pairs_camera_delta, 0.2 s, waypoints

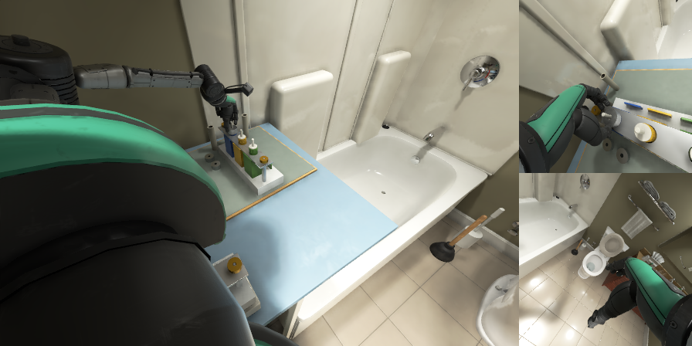R 585 116 -81, 2 73 68, 76 -46 46, 96, tips 15 -12 123, 21 106 124, 4 106 125, -13 107 122, -28 104 102. L -102 -170 755, 2 72 69, -14 69 -71, 38, tips 7 -24 122, 24 -77 125, 7 -77 125, -10 -41 62, -21 -40 59. Base. Head 50 42. Camera 555, -2 -73 -69

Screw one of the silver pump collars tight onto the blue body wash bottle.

R: position x=+2 y=-1 z=+1 | L: position x=+2 y=+7 z=+4 rotation rx=-0.8 ry=-0.6 rz=-0.6 grip=+24 thumb thumb_x=+16 thumb_y=+23 thumb_z=+1 index index_x=+0 index_y=-1 index_z=+0 middle middle_x=+0 middle_y=-1 middle_z=+0 ring ring_x=+0 ring_y=+0 ring_z=+2 little little_x=+0 little_y=+0 little_z=+1 | base forward=+0 left=+0 turn_left=-0.1 | head pan=-0.1 tilt=-0.1
